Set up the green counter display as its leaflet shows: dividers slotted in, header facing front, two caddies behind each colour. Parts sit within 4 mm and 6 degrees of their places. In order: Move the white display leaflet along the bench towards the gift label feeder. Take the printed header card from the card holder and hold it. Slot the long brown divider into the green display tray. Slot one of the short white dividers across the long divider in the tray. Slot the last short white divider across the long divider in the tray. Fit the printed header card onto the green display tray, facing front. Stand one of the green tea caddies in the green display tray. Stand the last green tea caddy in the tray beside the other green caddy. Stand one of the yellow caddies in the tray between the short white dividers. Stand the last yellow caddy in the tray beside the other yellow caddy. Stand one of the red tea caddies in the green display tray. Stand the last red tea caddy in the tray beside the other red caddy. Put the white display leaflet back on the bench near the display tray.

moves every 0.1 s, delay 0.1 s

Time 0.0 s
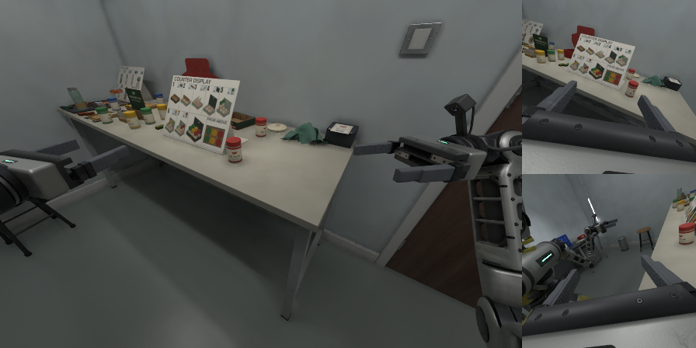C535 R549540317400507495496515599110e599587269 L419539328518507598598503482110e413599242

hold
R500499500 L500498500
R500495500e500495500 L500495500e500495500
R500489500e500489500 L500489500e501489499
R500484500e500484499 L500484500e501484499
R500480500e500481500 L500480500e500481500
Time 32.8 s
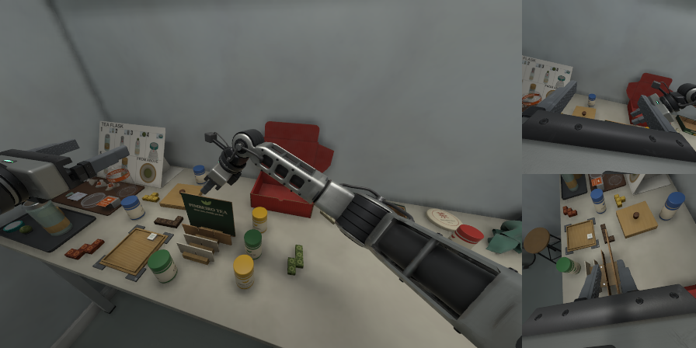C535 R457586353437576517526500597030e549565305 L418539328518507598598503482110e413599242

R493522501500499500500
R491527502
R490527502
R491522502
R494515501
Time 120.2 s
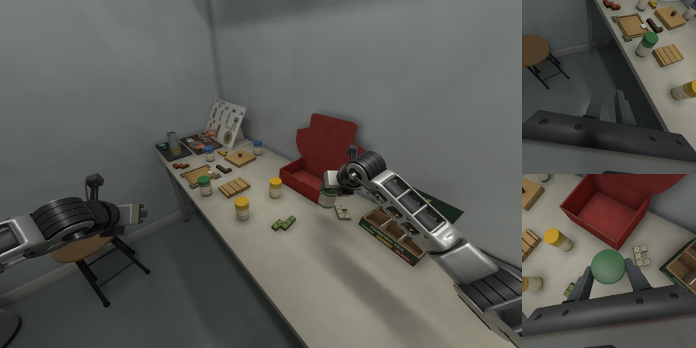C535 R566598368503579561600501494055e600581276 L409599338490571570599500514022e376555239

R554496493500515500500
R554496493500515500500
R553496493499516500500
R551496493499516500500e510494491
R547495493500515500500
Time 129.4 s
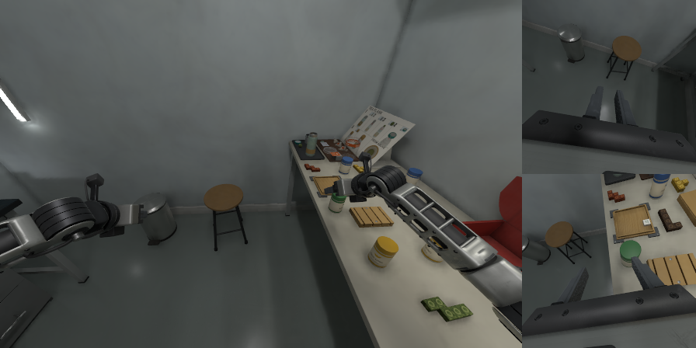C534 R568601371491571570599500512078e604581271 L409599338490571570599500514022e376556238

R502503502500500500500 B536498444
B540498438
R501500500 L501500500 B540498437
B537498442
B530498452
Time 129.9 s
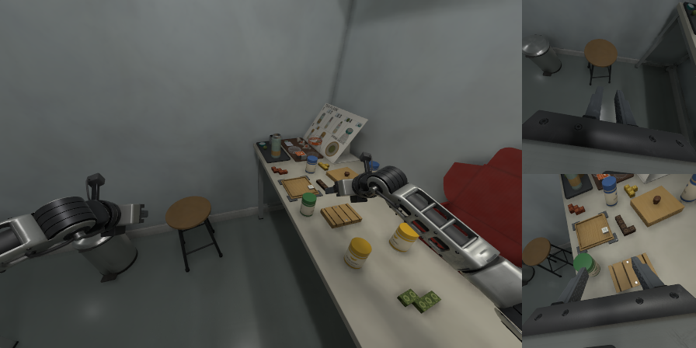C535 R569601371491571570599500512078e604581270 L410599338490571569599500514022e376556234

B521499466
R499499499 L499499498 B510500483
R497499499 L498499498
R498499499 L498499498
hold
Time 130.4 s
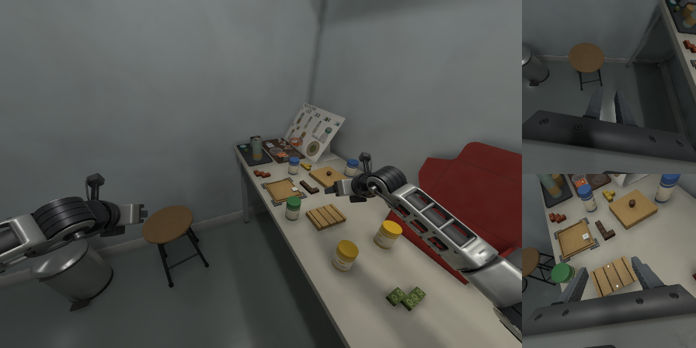C535 R568602371491571570599500512078e605581270 L409599338489571569599500515022e376556240

hold
hold
hold
R494502500500498500500
R486504500500495500500
R475506500500491500500
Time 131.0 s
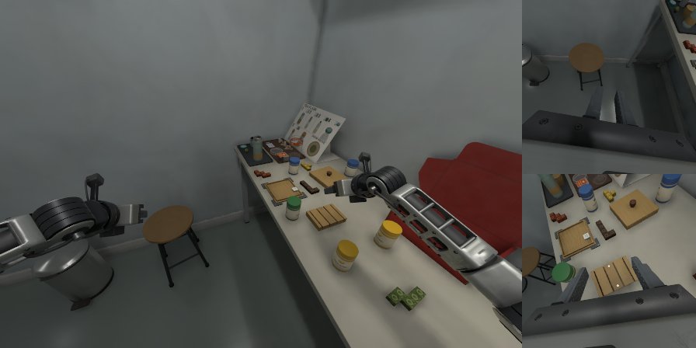C535 R566602371489571570599500515078e604582270 L409599338490571570599500514022e376555239

R466508500500488500500
R458511500500486500500
R455512500500485500500
R457511499500485500500
R462510499500486500500
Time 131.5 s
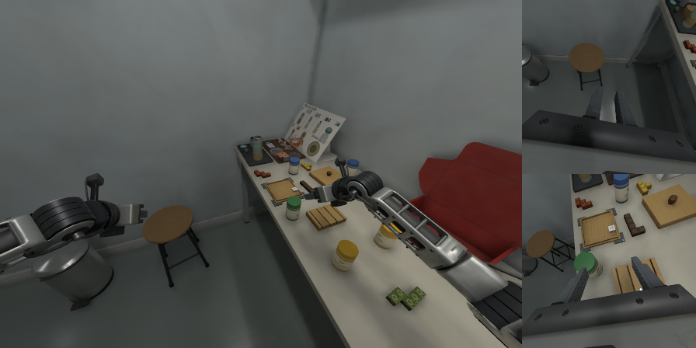C535 R548607370475571566593500536078e598584274 L409599338490571569599500514022e376555239

R473507499500490500500
R483505499500494500500
R492502500500497500500
hold
R500500500
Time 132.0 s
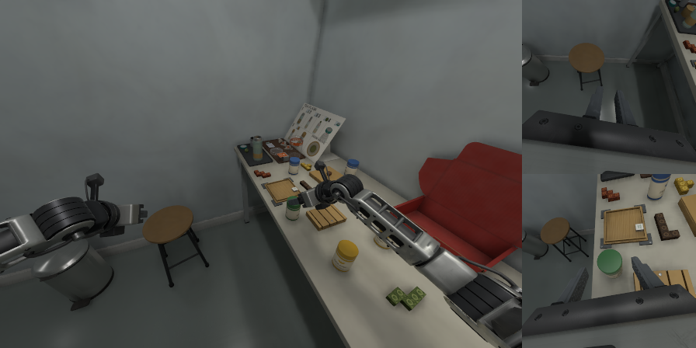C535 R534610370464571561586500551078e593585277 L409599338490571570599500514022e376555239

hold
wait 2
R499503502
R498508504
R496513507
R495517509
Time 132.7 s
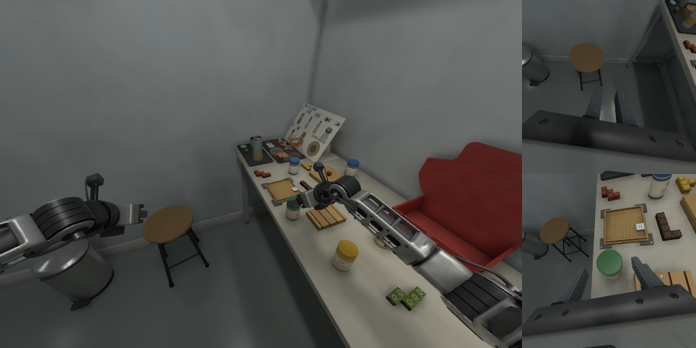C535 R534614372464571561586500551078e591586278 L409599338490571570599500514022e376555239

R495519509
R496517507
R497512505
R498507503
R499503501
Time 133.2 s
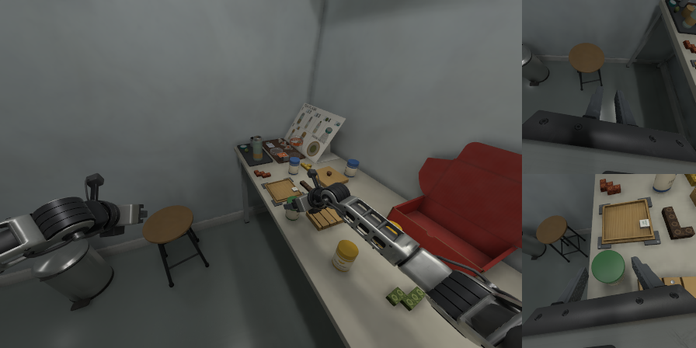C535 R531622375464571561586500551078e587588279 L409599338490571570599500514022e376555239

hold
hold
R501500500500500500473
hold
R500500500
hold
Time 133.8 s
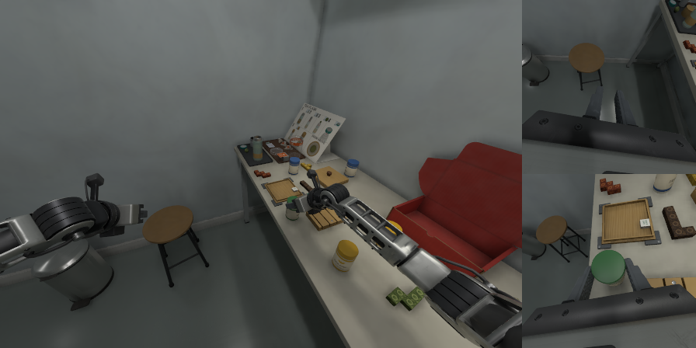C535 R531622375464571561586500551055e587588279 L409599338490571570599500514022e376555239

hold
R500500500500500500495
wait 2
R500494500
R500487500
R500476500
R500468499
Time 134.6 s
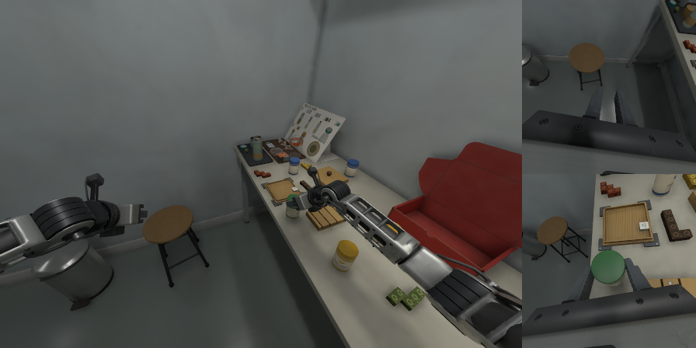C535 R531618375464571561586500551055e587587280 L409599338490571570599500514022e376555239

R498461499500499500500
R495458498
R490458497500498500500
R488460496500498500500
R489470496500498500500
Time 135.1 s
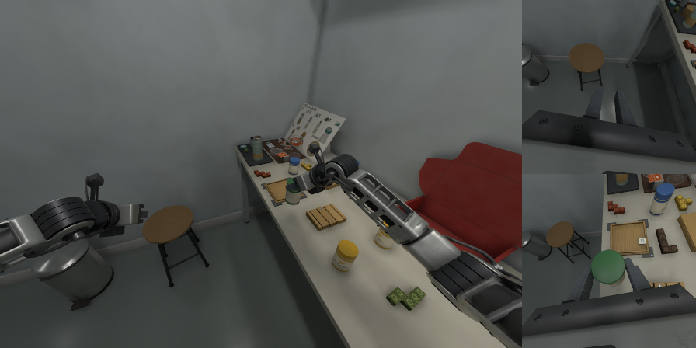C535 R528594374463571560585500553055e589580286 L409599338490571570599500514022e376555239

R493482497
R496492498
hold
hold
hold
B500500498
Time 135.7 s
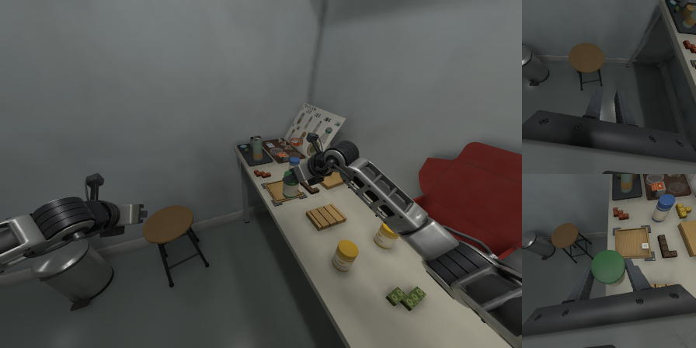C535 R526589373463571560584500554055e588579288 L409599338490571570599500514022e376555239

B501500493
B502500485
B503500477
R501500500 B504500469
L501500500 B506500461
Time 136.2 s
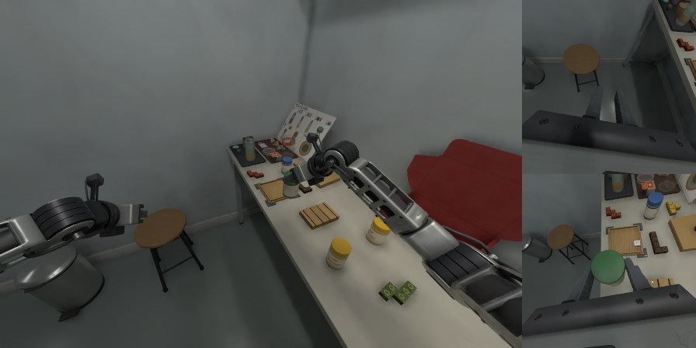C535 R526589373463571560584499554055e587579289 L409599338490571570599500514022e376555237

R501500500 L501500501 B507500454
B507499448
R501500500 B508499443
B509499437
B510500432
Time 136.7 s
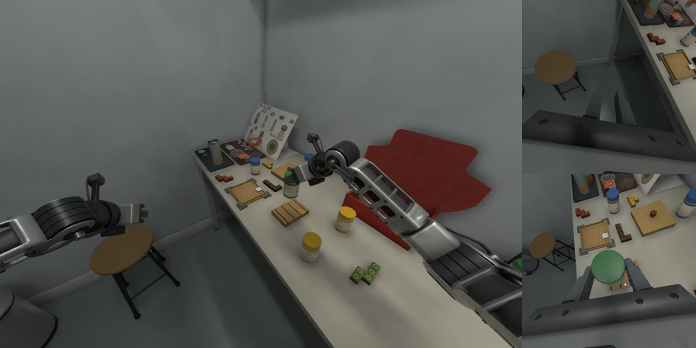C535 R526589373463571560584499554055e586579290 L409599338490571570599500514022e376556236

L501500500 B510500428
B511499425
R501499500 B511499422
B511499420
L500500500 B512499419
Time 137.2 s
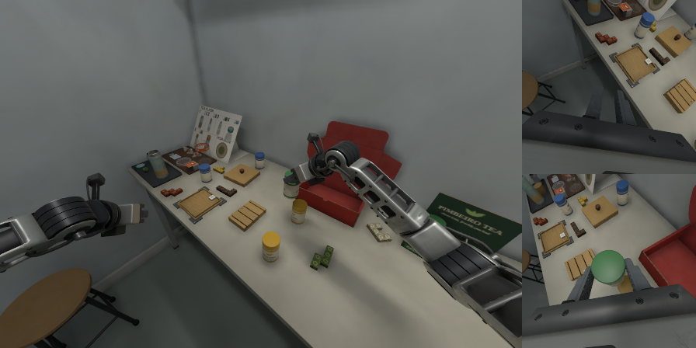C535 R527589373463571560584500554055e586579290 L410599338490571569599500514022e376556235

B512499419
B511499420
B511499421
B511500423
B511500426
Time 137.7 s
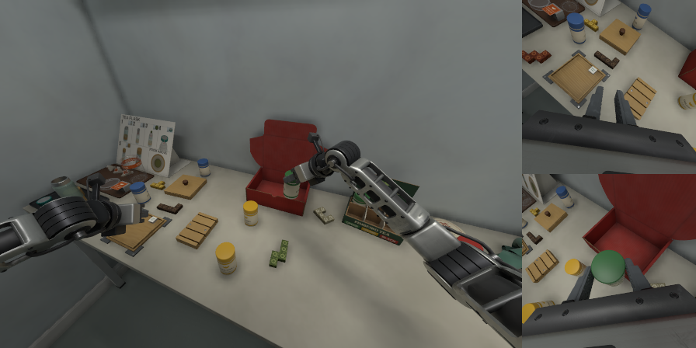C535 R527589373462571560584500554055e588579288 L410599338490571569599500514022e376556240

B510499430
B509499434
B509499439
B508500445
R499500500 L499500500 B507500452
